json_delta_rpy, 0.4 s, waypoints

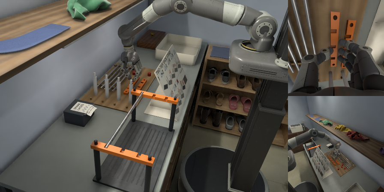R 703 -34 76, -15 0 -99, -99 2 15, 14, tips 0 -20 176, 30 17 178, 0 17 178, -30 17 178. Base. Camera 262 1267 820, 22 -81 -54, -95 -30 5

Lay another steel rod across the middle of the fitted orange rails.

{"arm": {"position": {"x": 53.9, "y": -60.0, "z": 7.1}, "rotation": {"roll": -0.8, "pitch": -27.4, "yaw": 0.3}, "grip": 0.10, "thumb": {"thumb_x": 0.0, "thumb_y": 0.1, "thumb_z": -0.1}, "index": {"index_x": 0.0, "index_y": 0.2, "index_z": 0.0}, "middle": {"middle_x": 0.0, "middle_y": 0.1, "middle_z": -0.4}, "ring": {"ring_x": 0.0, "ring_y": 0.2, "ring_z": -0.4}}, "base": {"forward": -0.1, "left": 0.0, "turn_left": 0.0}}
